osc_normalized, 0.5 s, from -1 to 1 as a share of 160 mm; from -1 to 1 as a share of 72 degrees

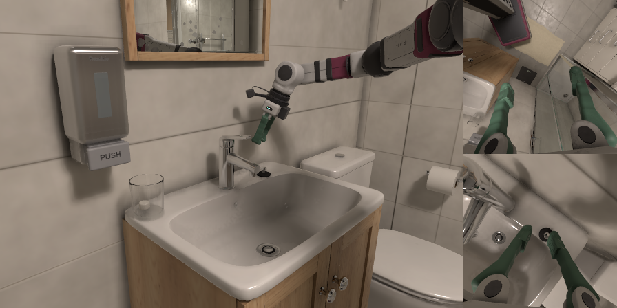R 370 -621 972, 37 -12 -92, -41 -91 -4, 30. L 270 287 1177, 0 0 -100, 0 100 0, 100. Camera 456 365 1208, 0 -96 -28, -100 0 0

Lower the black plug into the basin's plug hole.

[-0.175, -0.096, -0.273, -0.007, 0.037, -0.072, 0.40, 0.000, 0.000, 0.000, 0.000, 0.000, 0.000, -1.00]
